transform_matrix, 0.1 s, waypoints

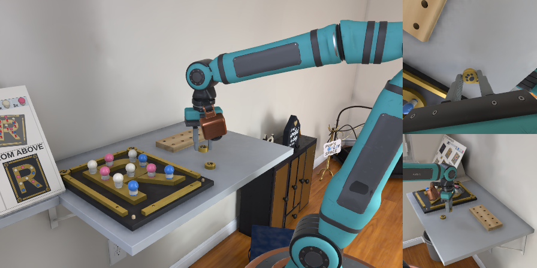R 431 38 59, 0 -1 -100, -76 -65 0, 33. Camera -68 849 437, 50 -80 -33, -85 -53 1
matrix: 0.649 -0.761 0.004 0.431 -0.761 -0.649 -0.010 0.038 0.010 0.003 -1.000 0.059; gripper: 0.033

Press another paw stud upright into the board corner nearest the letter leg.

matrix: 0.694 -0.720 0.002 0.375 -0.720 -0.694 0.003 0.128 -0.001 -0.004 -1.000 0.059; gripper: 0.000
